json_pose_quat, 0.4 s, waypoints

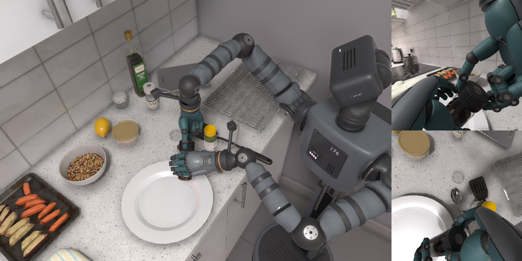R 441 -293 182, 38 47 -79, -45 -66 -61, 42, tips 15 18 124, 24 74 125, 6 76 125, -10 43 56, -22 42 51. L 463 -267 141, 16 -67 -73, -91 19 -37, 72, tips 15 -3 125, 21 -91 126, 4 -90 125, -12 -91 122, -28 -92 108. Camera 705 294 947, -31 -60 -74, -85 52 -6
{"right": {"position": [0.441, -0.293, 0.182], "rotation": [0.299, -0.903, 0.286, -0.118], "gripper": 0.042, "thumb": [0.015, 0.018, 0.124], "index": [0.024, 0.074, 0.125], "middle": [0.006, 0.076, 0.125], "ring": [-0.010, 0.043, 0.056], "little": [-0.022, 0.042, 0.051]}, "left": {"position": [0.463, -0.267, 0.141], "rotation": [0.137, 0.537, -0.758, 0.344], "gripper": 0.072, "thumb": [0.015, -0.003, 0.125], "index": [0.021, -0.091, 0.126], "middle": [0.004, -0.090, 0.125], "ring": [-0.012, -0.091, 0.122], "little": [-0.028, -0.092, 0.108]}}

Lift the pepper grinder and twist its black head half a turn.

{"right": {"position": [0.441, -0.293, 0.183], "rotation": [0.300, -0.902, 0.286, -0.119], "gripper": 0.027, "thumb": [0.017, 0.051, 0.114], "index": [0.022, 0.059, 0.121], "middle": [0.005, 0.058, 0.119], "ring": [-0.010, 0.044, 0.055], "little": [-0.021, 0.041, 0.052]}, "left": {"gripper": 0.049, "thumb": [0.015, -0.016, 0.125], "index": [0.021, -0.080, 0.126], "middle": [0.004, -0.076, 0.125], "ring": [-0.012, -0.077, 0.122], "little": [-0.027, -0.078, 0.109]}}
